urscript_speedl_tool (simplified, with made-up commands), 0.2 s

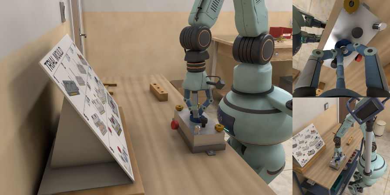R 175 347 757, 9 99 -4, -98 8 -19, 11, tips 0 -8 141, 24 10 143, -8 1 140. Base. Camera 428, 0 36 93, 100 0 0

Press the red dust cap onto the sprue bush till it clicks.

speedl(in_tool([0.001, 0.005, 0.023, 0.00, 0.00, 0.00]), a=5)
rq_move(255)
set_thumb([0.000, -0.005, 0.001])
set_index([0.000, 0.000, 0.000])
set_middle([-0.002, 0.002, 0.005])
set_base([0.000, 0.000, 0.00])
